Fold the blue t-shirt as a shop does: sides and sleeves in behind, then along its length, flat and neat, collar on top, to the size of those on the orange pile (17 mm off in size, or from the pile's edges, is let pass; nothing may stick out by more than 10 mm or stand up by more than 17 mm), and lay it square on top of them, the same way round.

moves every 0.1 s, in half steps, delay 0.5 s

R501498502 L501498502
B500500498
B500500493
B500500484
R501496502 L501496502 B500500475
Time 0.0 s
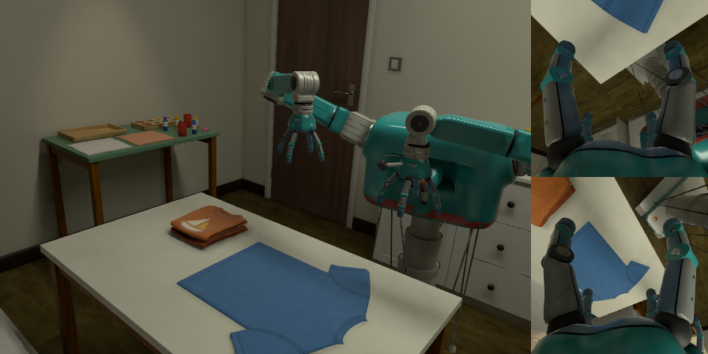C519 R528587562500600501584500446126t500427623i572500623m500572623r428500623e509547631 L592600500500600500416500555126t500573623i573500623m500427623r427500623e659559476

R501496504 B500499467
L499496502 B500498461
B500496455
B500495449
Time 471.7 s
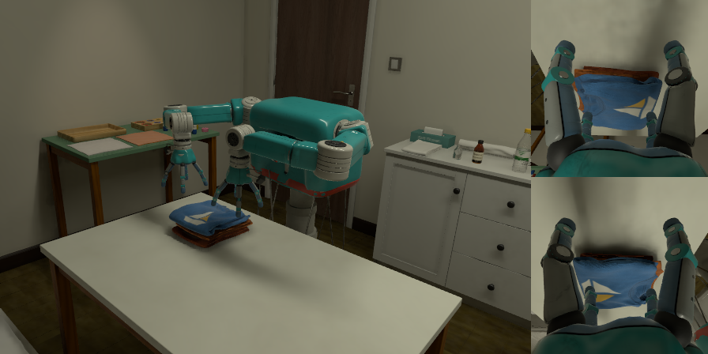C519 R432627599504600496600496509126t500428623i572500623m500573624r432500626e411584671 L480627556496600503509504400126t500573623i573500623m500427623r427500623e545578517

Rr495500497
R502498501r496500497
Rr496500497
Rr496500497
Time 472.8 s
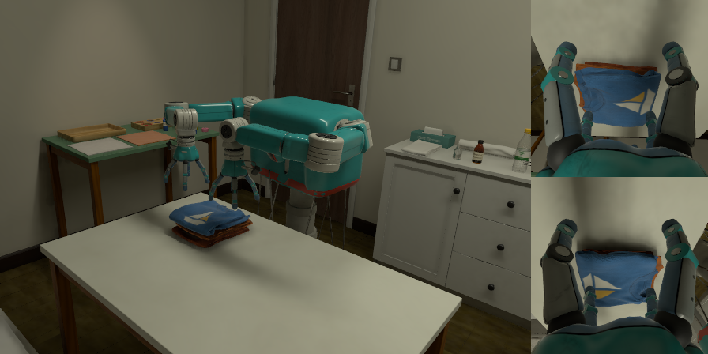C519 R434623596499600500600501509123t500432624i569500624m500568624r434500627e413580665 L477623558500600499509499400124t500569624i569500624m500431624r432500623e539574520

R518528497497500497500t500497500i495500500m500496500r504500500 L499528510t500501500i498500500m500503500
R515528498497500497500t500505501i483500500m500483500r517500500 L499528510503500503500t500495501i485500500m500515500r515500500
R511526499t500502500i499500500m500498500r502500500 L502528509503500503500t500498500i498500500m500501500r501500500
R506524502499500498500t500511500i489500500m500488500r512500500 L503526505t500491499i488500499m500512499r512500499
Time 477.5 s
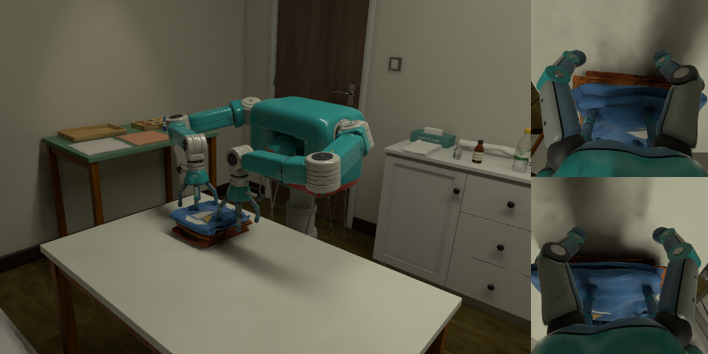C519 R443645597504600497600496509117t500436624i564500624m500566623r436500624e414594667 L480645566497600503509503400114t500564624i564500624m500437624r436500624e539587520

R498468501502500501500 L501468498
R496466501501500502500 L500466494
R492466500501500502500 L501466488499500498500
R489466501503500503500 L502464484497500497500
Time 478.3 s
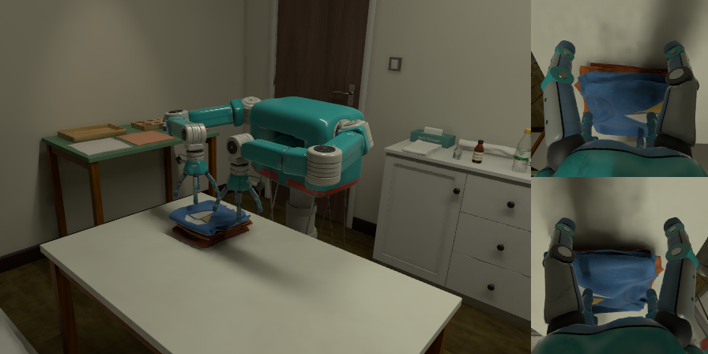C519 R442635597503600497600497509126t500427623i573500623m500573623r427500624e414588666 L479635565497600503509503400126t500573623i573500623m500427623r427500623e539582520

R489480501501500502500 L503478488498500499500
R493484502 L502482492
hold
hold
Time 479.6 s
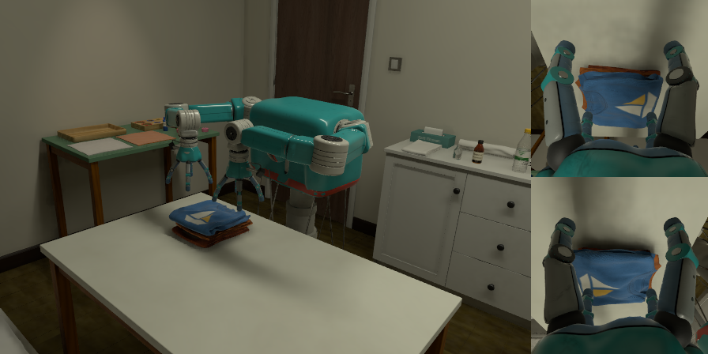C519 R436624597500600500600500509126t500427623i573500623m500573623r427500624e413581666 L480624557499600501509501400126t500573623i573500623m500427623r427500623e542575519

R477524508493502490500 L511524476508502508500
R479526509493502490500 L508526477509502511500
R481526507492502492500 L507526481507502510500
R486526504492502492500 L508526486507502510500
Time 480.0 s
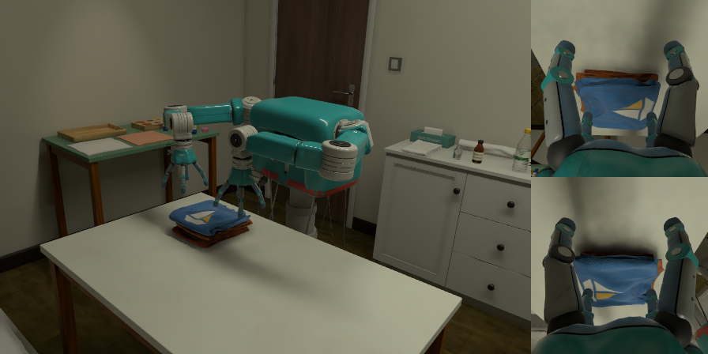C519 R432628598505600495600495508126t500427623i573500623m500573623r427500624e412584670 L482628553495600505508505400126t500573623i573500623m500427623r427500623e547578516

R489526503490500491500 L505528489507502510500
R493528502492500492500 L504530493508500508500
R495532503494500492500 L504532495506500508500
R497532503493500494500 L501534496504500507500
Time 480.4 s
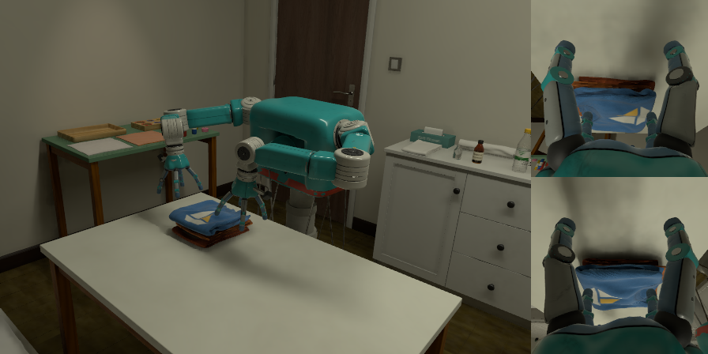C519 R427634599513599489599488507126t500427623i573500623m500573623r427500624e410589676 L483634548488599511506512401126t500573623i573500623m500427623r427500623e556582514

R497534503493500494500 L503534497507500506500
R498530501493500494500 L502530499507500506500
R500526500493500494500 L502526499504500507500
R502518501 L500520500503500505500
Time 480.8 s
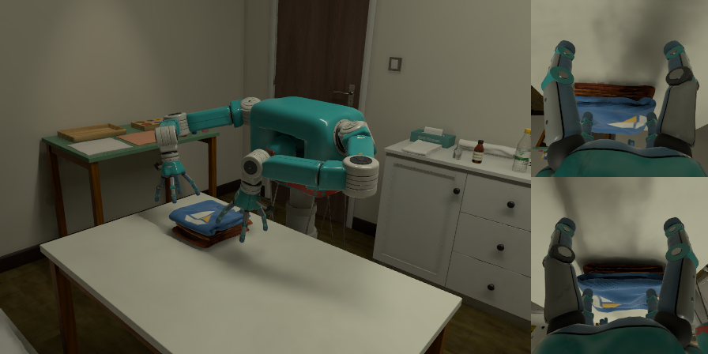C519 R425641600519597483598482508126t500427623i573500623m500573623r427500624e410594681 L484641546481597517504518402126t500573623i573500623m500427623r427500623e562587513

R504512499 L499514504
R505508495500500500500 L496510507
R508504494 L494504507
R510500494 L494500507
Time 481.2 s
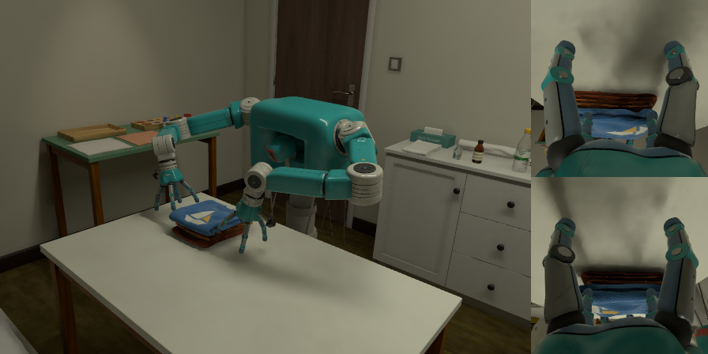C519 R424648600524595479597477509126t500427623i573500623m500573623r427500624e411600684 L484648545476595521503523403126t500573623i573500623m500427623r427500623e566592513

R510498494e500492494 L496498505
R507498496e499494496 L496498505
R505496495 L496498505e494496500
R507498496 L496498505
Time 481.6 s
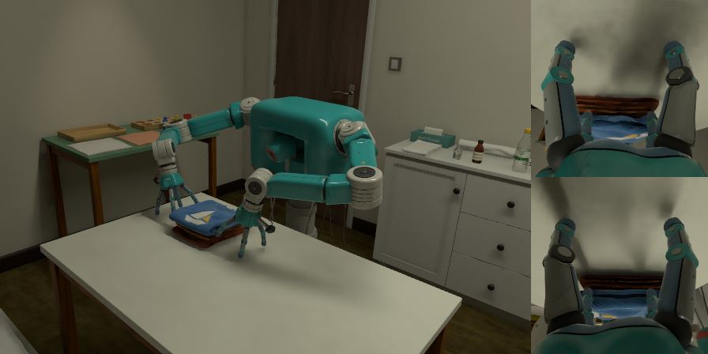C519 R424651599525594478597476509126t500427623i573500623m500573623r427500624e411602684 L483652545475594522503524403126t500573623i573500623m500427623r427500623e566595513

R507496496 L496496505
R509498496 L496496505
R507498496 L496496505
R507498496 L496496505
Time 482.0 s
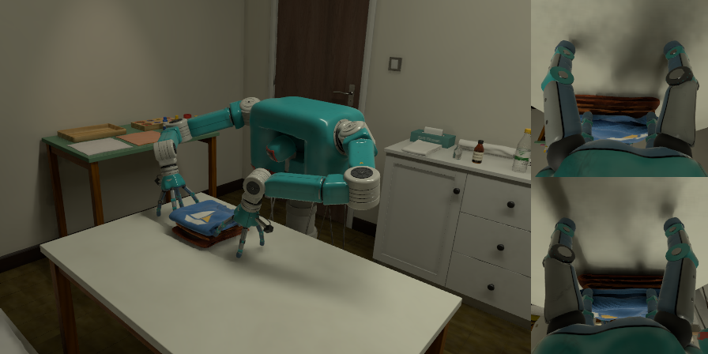C519 R426652598525594478597476509126t500427623i573500623m500573623r427500624e411602683 L482652547475594522503524403126t500573623i573500623m500427623r427500623e565595513

R507496496 L496496505
R510496494 L496498505
R508496494 L496498505
R507498496 L496496505
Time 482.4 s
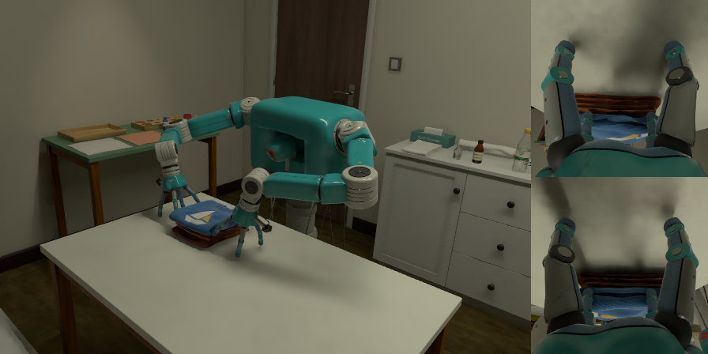C519 R428652596525594478597476509126t500427623i573500623m500573623r427500624e412602682 L481652547475594522503524403126t500573623i573500623m500427623r427500623e563595513

R507498496 L496496505
R510498494 L496498505
R508498494 L496498505
R507498496r500500499
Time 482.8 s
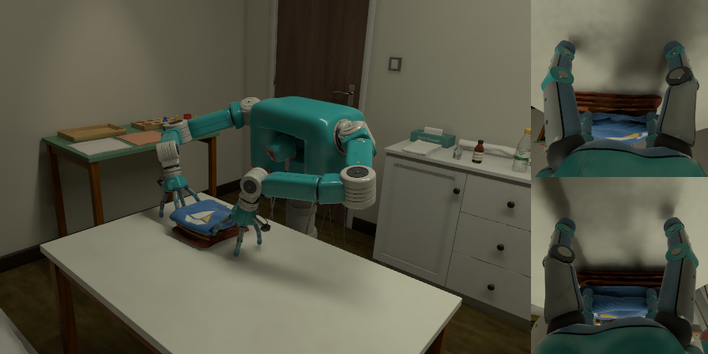C519 R429652595525594478597476509126t500427623i573500623m500573623r428500624e412602680 L480652548475594522503524403126t500573623i573500623m500427623r427500623e562595514

R507498496 L499498504
Rr499500499 L499498504
hold
hold
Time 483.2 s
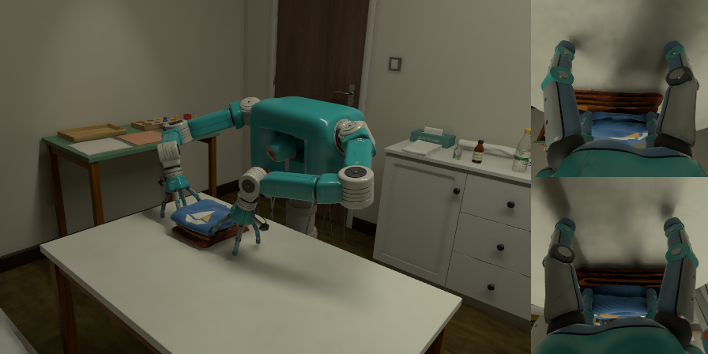C519 R431651594525594478597476509126t500427623i573500623m500573623r428500624e412602679 L479652549475594522503524403126t500573623i573500623m500427623r427500623e561595514

hold
hold
hold
hold
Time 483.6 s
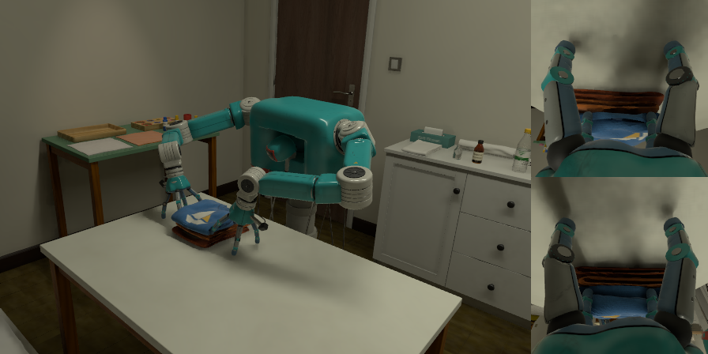C519 R431651593525594478597476509126t500427623i573500623m500573623r428500623e413602678 L478652550475594522503524403126t500573623i573500623m500427623r427500623e560595514

Rr499500500
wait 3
Rr500500501
Rr501500501
hold
hold
Rr501500500
R502498501
L502496499
R501496502 L503494497
R499494504r501500500 L505494497
R497492503498502499500 L507494496501500502500
R496492505 L507492496
R493490510500500500500r499500500 L510490494500500500500
R485490517502500501500 L515488492
R480488519501500502500 L518488488498500499500
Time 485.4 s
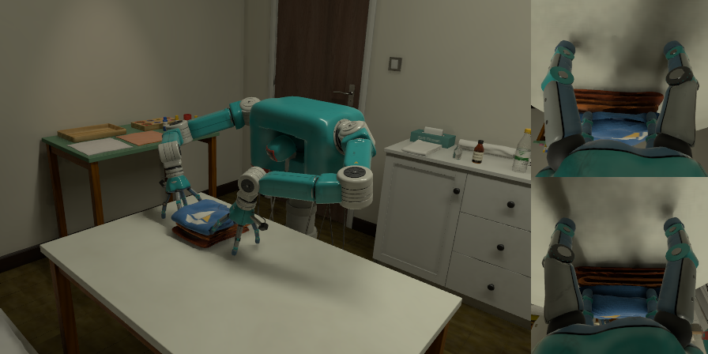C519 R431651593525594478597476509126t500427623i573500623m500573623r427500623e413602678 L478652549475594522503524403126t500573623i573500623m500427623r427500623e560595514

R484486520501500502500 L517486490499500498500
R489484518501500502500 L514482494499500498500
R497480512505500505500 L507478498495500495500
R505472504506500508500 L501472504494500492500
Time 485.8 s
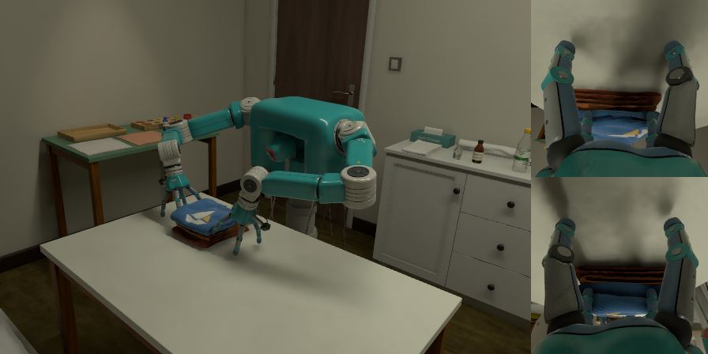C519 R430650594525594477597476508126t500427623i573500623m500573623r428500623e412602680 L480651548475594523502524403126t500573623i573500623m500427623r427500623e563594514

R513466499508500508500 L499466512492500492500
R517462499508500508500 L498460516492500492500
R519458497508500508500 L496456515492500492500
R521456493508500508500 L495454517492500492500
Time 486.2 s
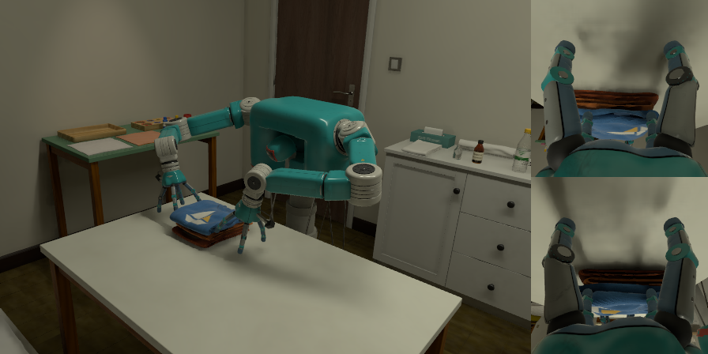C519 R426648598524595478597477508126t500427623i573500623m500573623r427500623e411600683 L483648546476595522503523403126t500573623i573500623m500427623r427500623e566592513

R522456489508500508500 L494456521493500490500
R525458486508500508500 L489456524491500489500
R530458483509500511500 L484456529491500489500
R534456481509500511500 L479456531492500492500
